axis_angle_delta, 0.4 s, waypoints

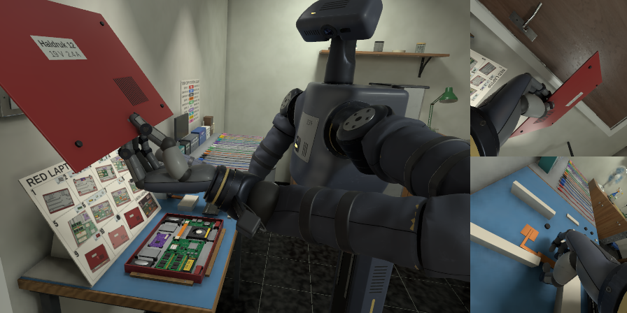R 506 -393 14, 0 1 -100, -32 -95 -1, 16, tips 17 25 107, 18 68 107, 6 44 75, -10 40 66, -22 39 60. L 482 321 443, 49 -14 86, -86 3 50, 0, tips 14 -41 123, 20 -53 125, 3 -51 125, -12 -50 119, -28 -53 108. Base. Camera 384 724 522, -11 -95 -29, -99 10 4

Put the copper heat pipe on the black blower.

right position: 0.0 0.1 -1.9; rotation: -0.63 -0.37 -0.68 1.2; gripper: 1.6; thumb: 0.0 0.0 0.0; index: -0.1 0.1 0.1; middle: 0.0 0.0 0.0; ring: 0.0 0.0 0.0; little: 0.0 0.0 0.0
left position: 0.0 0.0 0.0; rotation: -0.15 -0.99 0.02 0.1; thumb: 0.2 -3.8 -2.4; index: 0.0 2.4 -1.3; middle: 0.2 1.5 -0.9; ring: 0.0 0.0 0.0
base: 0.0 0.0 0.0
